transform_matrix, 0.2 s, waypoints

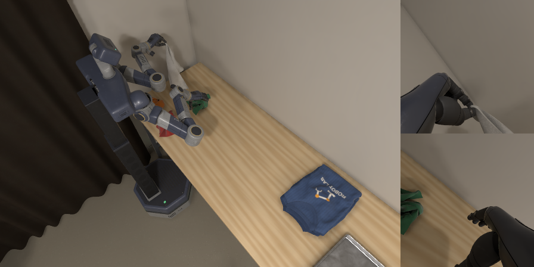R 438 -147 260, 8 0 -100, 100 4 8, 96, tips 15 -12 123, 21 106 124, 4 107 125, -13 107 121, -28 104 102. L 509 311 462, 68 18 -71, -68 -18 -71, 0, tips 16 -39 126, 16 -54 126, 7 -45 63, -10 -43 56, -22 -42 51. Base. Camera -107 -1221 1516, 26 55 -80, 81 -58 -13
right matrix: -0.038 0.996 0.084 0.438 0.999 0.038 -0.003 -0.147 -0.006 0.084 -0.996 0.260; gripper: 0.096; thumb: 0.015 -0.012 0.123; index: 0.021 0.106 0.124; middle: 0.004 0.107 0.125; ring: -0.013 0.107 0.121; little: -0.028 0.104 0.102
left matrix: 0.252 -0.685 0.684 0.509 -0.968 -0.180 0.176 0.311 0.003 -0.706 -0.708 0.462; gripper: 0.000; thumb: 0.016 -0.039 0.126; index: 0.016 -0.054 0.126; middle: 0.007 -0.045 0.063; ring: -0.010 -0.043 0.056; little: -0.022 -0.042 0.051
base: 0.000 0.000 0.000

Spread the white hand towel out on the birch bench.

right matrix: -0.039 0.996 0.086 0.438 0.999 0.040 -0.003 -0.147 -0.006 0.085 -0.996 0.260; gripper: 0.095; index: 0.022 0.106 0.124; ring: -0.013 0.108 0.121; little: -0.029 0.104 0.102
left matrix: 0.252 -0.685 0.684 0.510 -0.968 -0.177 0.180 0.311 -0.002 -0.707 -0.707 0.461; thumb: 0.016 -0.055 0.120; index: 0.019 -0.038 0.121; middle: 0.007 -0.044 0.063; little: -0.021 -0.041 0.051
